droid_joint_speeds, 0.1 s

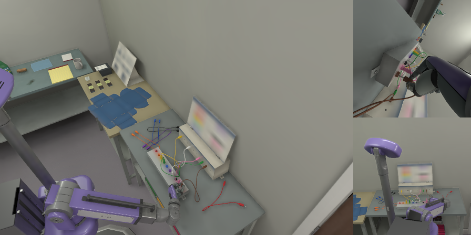R joints 17 65 59 -98 79 -16, 632 43 86, 85 46 -24, -48 88 -2, 0, tips 16 41 122, 16 62 122, 7 33 70, -8 29 64, -17 31 56. Torso joints 697. Base. Camera 400 -661 1392, 21 68 -70, 95 -32 -3

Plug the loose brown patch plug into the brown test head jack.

[0.00, -0.04, 0.009, 0.01, 0.00, -0.04, 1.00, 0.000, 0.000, 0.000, 0.000, 0.000, 0.000, 0.000, 0.000, 0.000, 0.000, 0.000, 0.000, 0.000, 0.000, 0.000, 0.000, 0.000, 0.000, 0.00]
